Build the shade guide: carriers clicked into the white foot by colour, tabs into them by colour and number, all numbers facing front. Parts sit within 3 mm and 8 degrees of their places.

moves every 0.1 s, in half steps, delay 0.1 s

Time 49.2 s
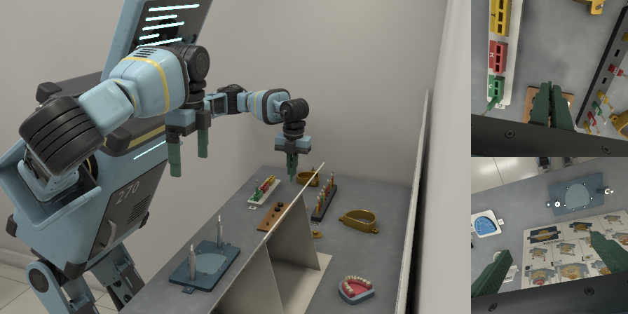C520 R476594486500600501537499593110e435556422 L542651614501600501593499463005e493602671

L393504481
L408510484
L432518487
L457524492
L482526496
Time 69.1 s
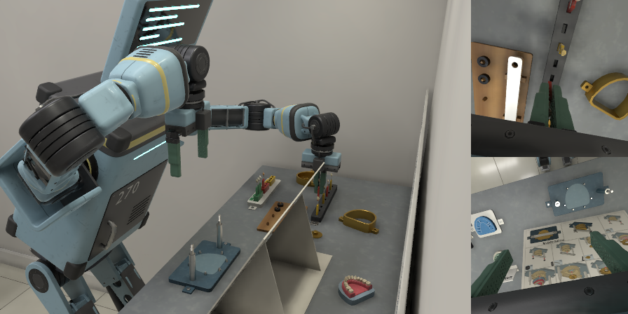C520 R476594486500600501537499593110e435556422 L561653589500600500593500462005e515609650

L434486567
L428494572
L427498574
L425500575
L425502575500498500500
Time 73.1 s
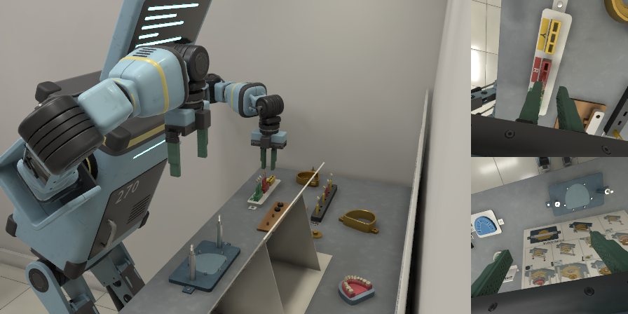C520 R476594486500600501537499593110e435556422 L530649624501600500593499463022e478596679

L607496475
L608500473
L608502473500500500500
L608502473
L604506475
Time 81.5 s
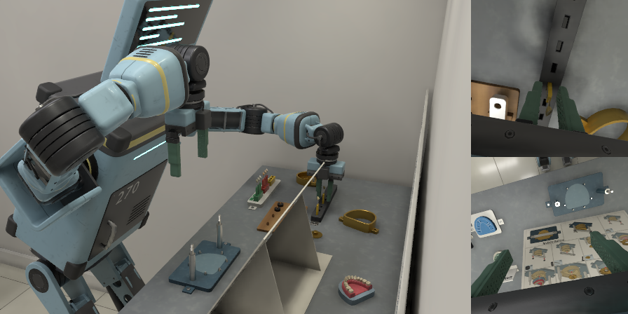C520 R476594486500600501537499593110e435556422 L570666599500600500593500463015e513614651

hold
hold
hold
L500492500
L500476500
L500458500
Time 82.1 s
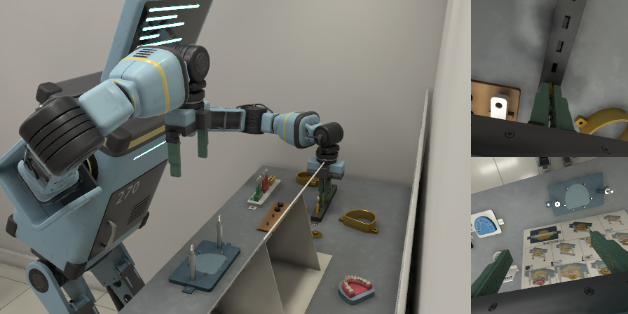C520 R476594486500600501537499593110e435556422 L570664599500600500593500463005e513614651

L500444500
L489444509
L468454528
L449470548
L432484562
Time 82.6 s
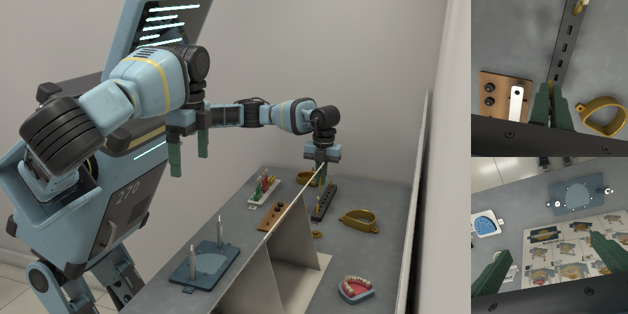C520 R476594486500600501537499593110e435556422 L565652602500600500593500463005e511610654

L425492567
L424498568
L425500570
L424500571
L424500568
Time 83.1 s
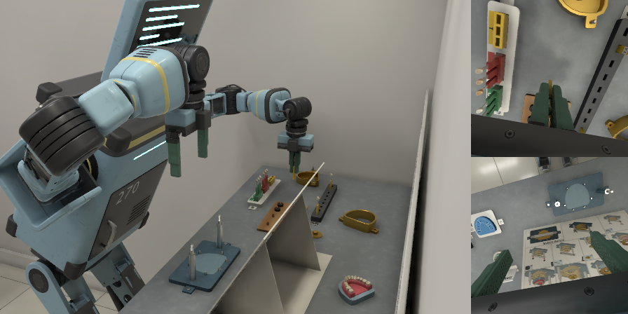C520 R476594486500600501537499593110e435556422 L543651623500600500593500463005e486599675

L427504565
L436508558e414462529
L453516544
L472522526
L488526513
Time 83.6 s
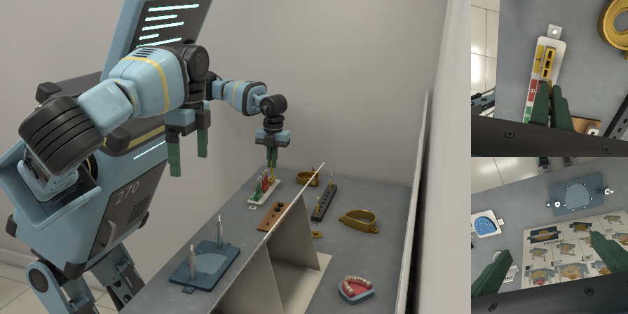C520 R476594486500600501537499593110e435556422 L528654636500600500593500463005e467590682

L497522503
hold
hold
hold
hold
L501510501
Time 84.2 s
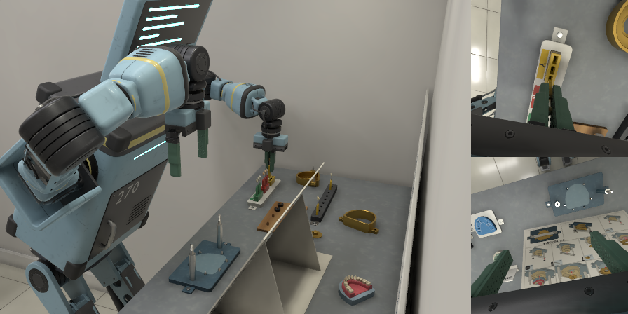C520 R476594486500600501537499593110e435556422 L528657636500600500593500463005e467590682

L503518500
L500524500
L500526500
L500524500
L500520500501500499500
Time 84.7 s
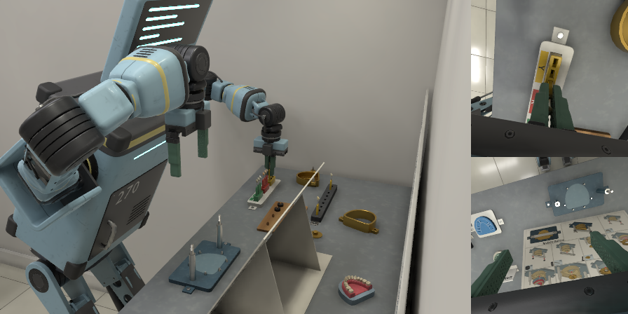C520 R476594486500600501537499593110e435556422 L528662636500600500593500463005e468590682

L500512500
hold
hold
L500504500500500500513
hold
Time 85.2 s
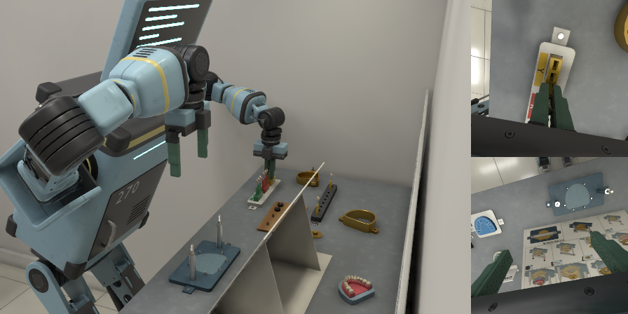C520 R476594486500600501537499593110e435556422 L528664636500600500593500463005e468591682

hold
hold
L500490500500500500504
L500474500
L501452499
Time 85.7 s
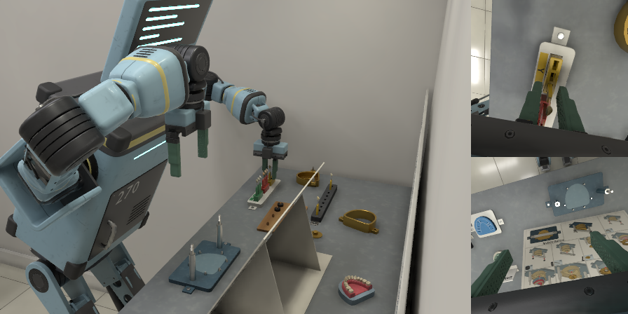C520 R476594486500600501537499593110e435556422 L528663636500600500593500463022e468590682

L500432497
L508432483
L523450461
L537474438499500501500
L548490421
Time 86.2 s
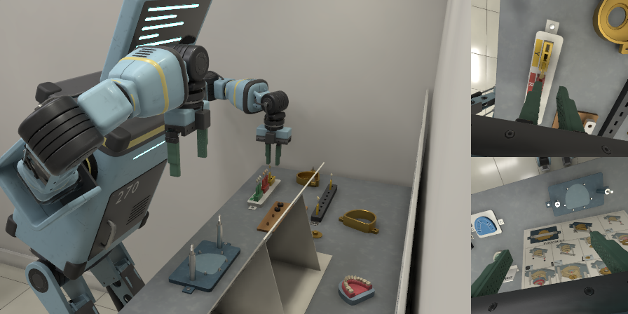C520 R476594486500600501537499593110e435556422 L531648631500600500593500463022e470591681

L552498414
L552502411
L552502411e595544438
L553500410e588534434
L552500411
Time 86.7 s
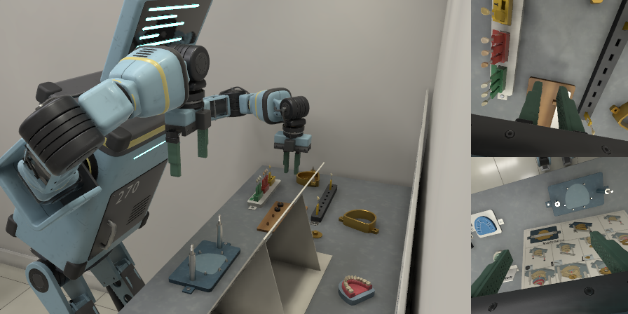C520 R476594486500600501537500593110e435556422 L545648607500600500593500463022e496604669

L552502411
L552502414
L550506415
L541522428
L529546450
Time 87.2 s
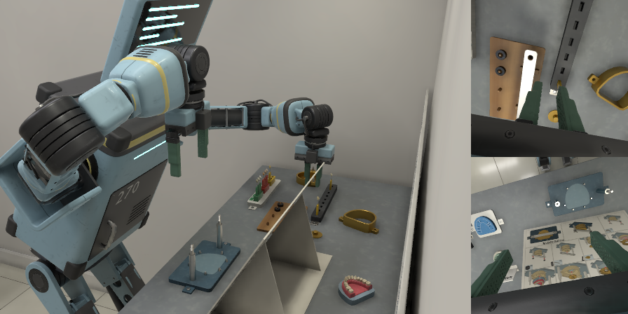C520 R476594486500600501537500593110e435556422 L560650582500600500593500463022e518612645

L516562474
L507568493
L501560499
L500544500
L500524500
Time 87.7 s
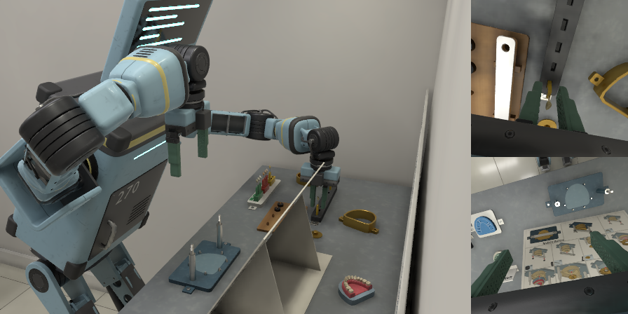C520 R476594486500600501537499593110e435556422 L562665579500600500593500463022e518618642

hold
L500502503
hold
L500500500
L500500500500502500478
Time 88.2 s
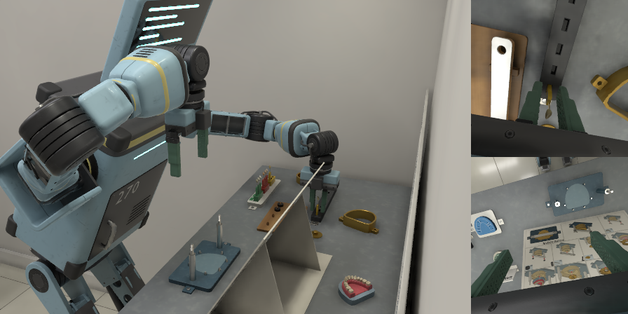C520 R476594486500600501537499593110e435556422 L562666579500600500593500463022e518618642

hold
L500500500
hold
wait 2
L500490500
L500472500
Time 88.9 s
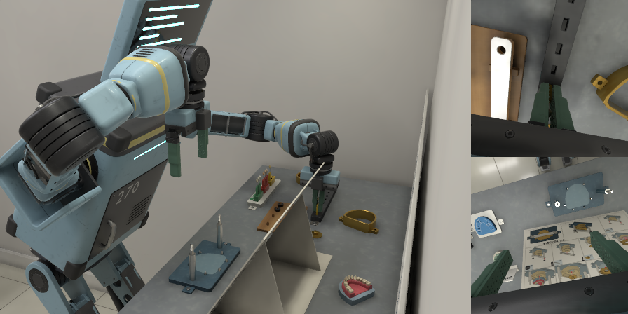C520 R476594486500600501537499593110e435556422 L562666579500600500593500462005e518618642

L499446501e506474500
L497418503e507464501
L491414519
L477436542
L465462569
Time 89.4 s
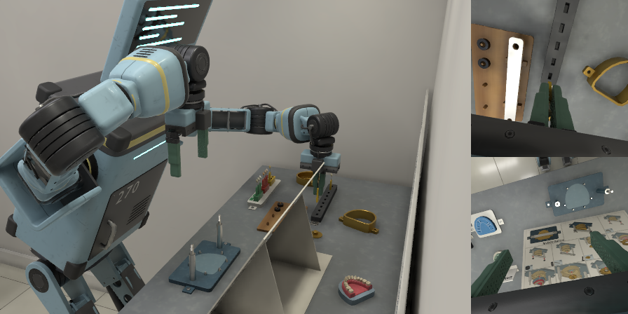C520 R476594486500600501537499593110e435556422 L561649582500600500593500462005e517610646

L455484587
L453496596
L453500596
L453500596
L451500597
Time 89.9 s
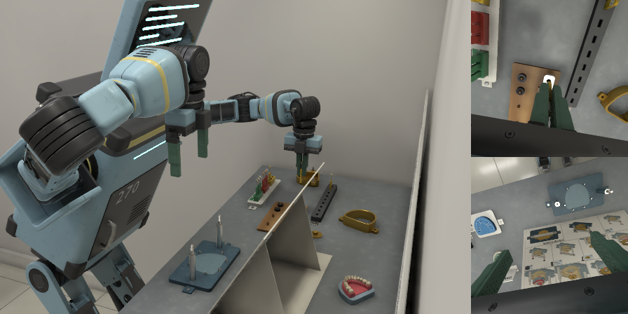C520 R476594486500600501537499593110e435556422 L549646606500600500593500462005e498604667

L451500597
L451500597
L451502594
L454504592500498500500e403458535
L461520576
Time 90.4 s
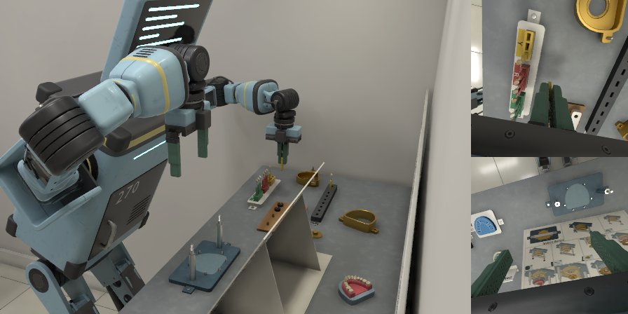C520 R476594486500600501537499593110e435556422 L537646629500600500593500462005e477594679

L471542550
L482552524
L494542506
L499526499
hold
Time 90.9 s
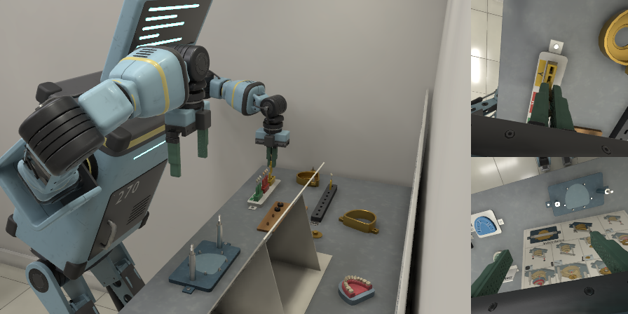C520 R476594486500600501537499593110e435556422 L530656641500600500593500463005e465589682

L500502500
hold
hold
L503510500
L501518501
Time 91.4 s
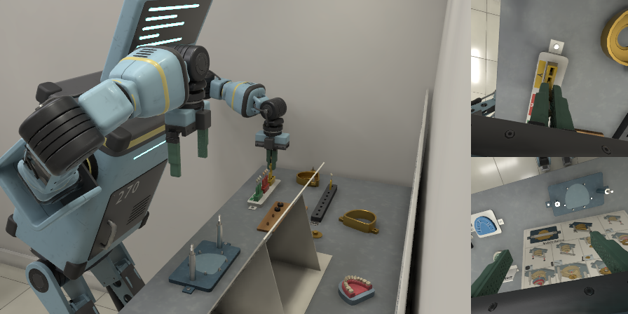C520 R476594486500600501537499593110e435556422 L530657641500600500593500463005e465589682

L500524500
L500526500
L500524500
L500520500
L500512500
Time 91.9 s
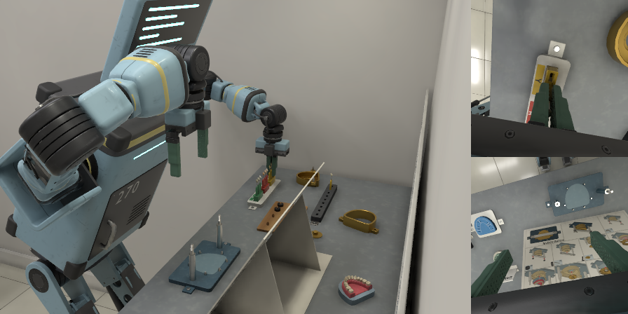C520 R476594486500600501537499593110e435556422 L530663641500600500593500463005e467590682

hold
L500504500
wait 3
L500504500501500501513
hold
L501502501500500500500
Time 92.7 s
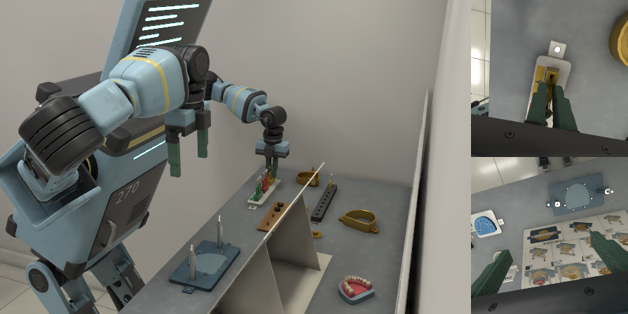C520 R476594486500600501537499593110e435556422 L530665641499600500593501463018e468590682

hold
L500496500500500500504
L500480500
L501460499
L501438499
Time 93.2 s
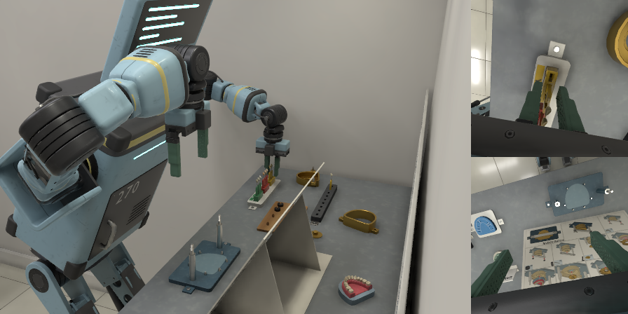C520 R476594486500600501537499593110e435556422 L530662641500600500593500463022e467590682

L510426496e499506501
L539442488
L573468479
L596488472500500500500
L604498469
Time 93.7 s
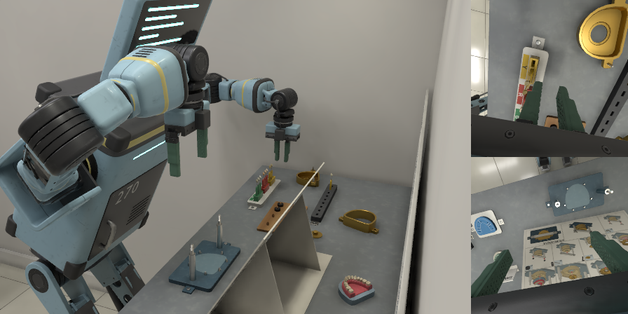C520 R476594486500600501537499593110e435556422 L544648637500600500593500463022e479595679

L607500469
L607500469
L607502469e590534434
L603508471e585524429
L584526475
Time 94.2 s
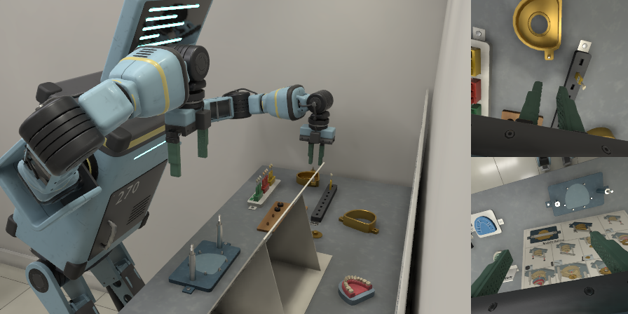C520 R476594486500600501537500593110e435556422 L572648629500600500593500463022e504606662

L560548483
L534568494
L511576500
L501562501
L501540501
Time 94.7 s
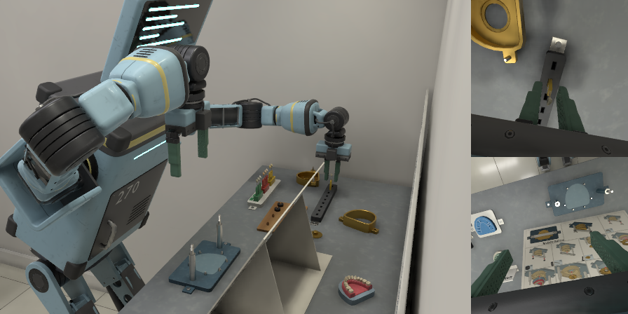C520 R476594486500600501537500593110e435556422 L581664626500600500593500463022e509612656

L500518500
hold
L500500500
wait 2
L501500499
hold
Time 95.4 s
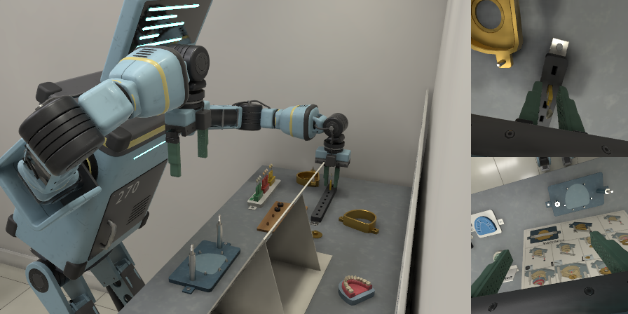C520 R476594486500600501537499593110e435556422 L581667626500600500593500463022e509613656

L501500499
hold
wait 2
L500498500500500500478
hold
L500500500
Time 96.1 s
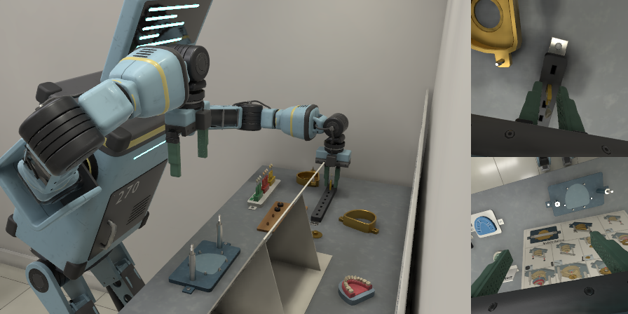C520 R476594486500600501537499593110e435556422 L581666626500600500593500463020e509613656

hold
hold
hold
L500490500
L500472500
L497452500
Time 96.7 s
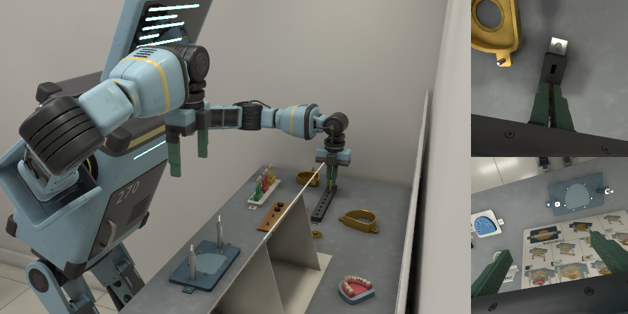C520 R476594486500600501537499593110e435556422 L581664626500600500593500463005e509612656

L496440502
L478444509
L444458521
L416476533499500501500
L402488539
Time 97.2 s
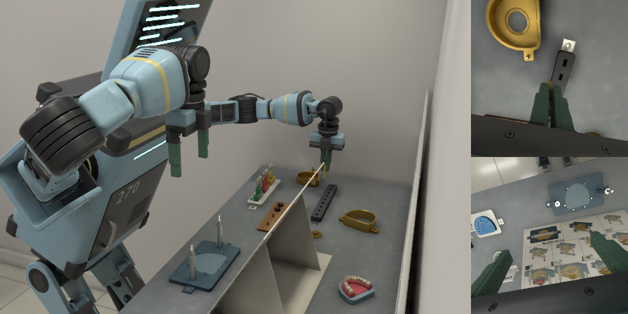C520 R476594486500600501537499593110e435556422 L570652630501600501593500463005e501607665

L396496539
L393500539
L393502539
L395504541e395448543
L407508536
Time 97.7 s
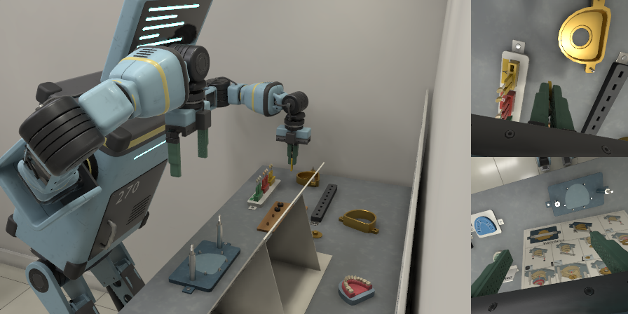C520 R476594486500600501537499593110e435556422 L545651640500600500593500463005e481596678

L430516527500500500500
L457524517
L482528507
L496522502
L500510500
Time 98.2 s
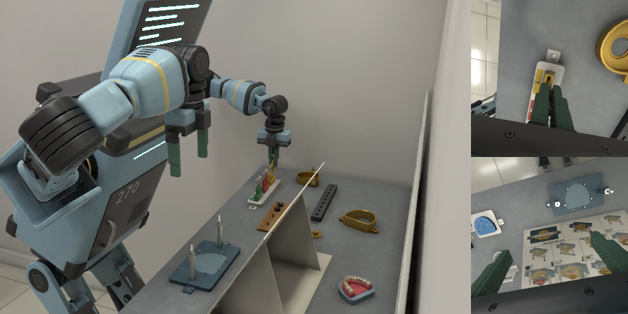C520 R476594486500600501537499593110e435556422 L532657645500600500593500463005e465588682

L500502500
hold
hold
L500510500
L500518500
L500524500
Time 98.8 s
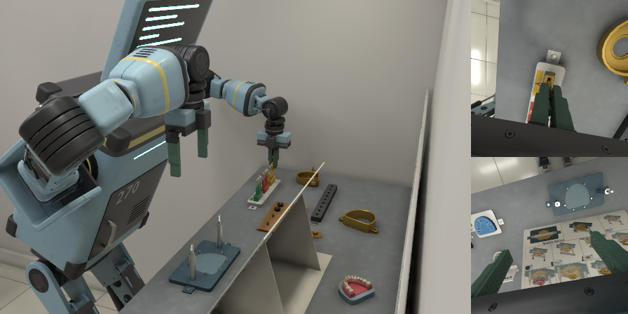C520 R476594486500600501537499593110e435556422 L532658645500600500593500463005e465588682

L500526500
L500524500
L500520500
L500512500
hold
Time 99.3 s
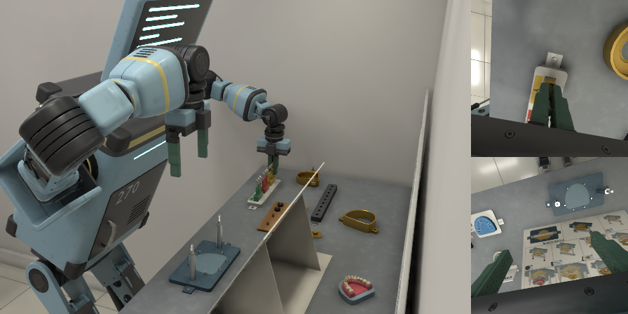C520 R476594486500600501537499593110e435556422 L532664645500600500593500463005e466589682

hold
hold
hold
L500504500500500500513
hold
hold
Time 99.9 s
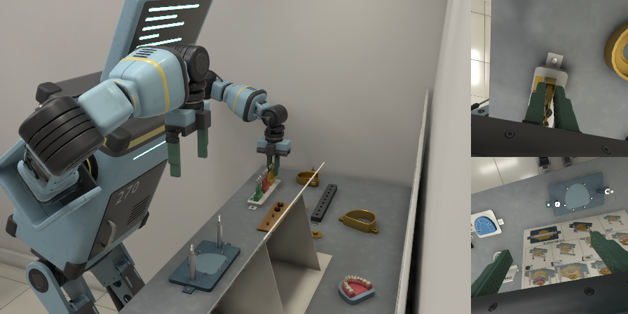C520 R476594486500600501537499593110e435556422 L532665645500600500593500463018e467589682

hold
L500496500500500500540
L500480500500500500540
L500460500500500500540
L497428500500500500540
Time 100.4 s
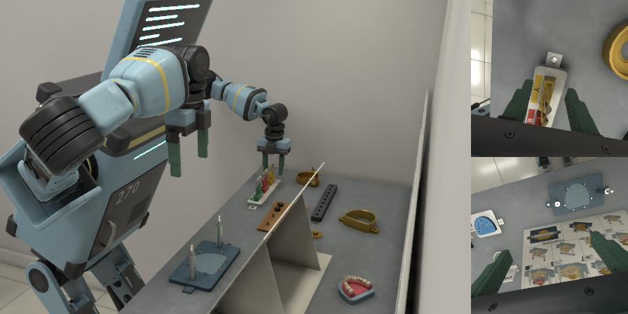C520 R476594486500600501537499593110e435556422 L532660645500600500593500463061e466588682

L493406502500500500540e480494503
L472410509500500500535e462490505
L448430520e439480506
L427458530e417472503
L420482532499500501500e408474501
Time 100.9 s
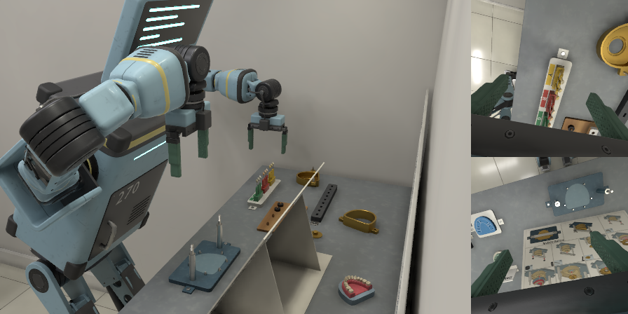C520 R476594486500600501537499593110e435556422 L524641648501600500593500463110e457585683

L435494524
L461498515
L482500507
hold
hold
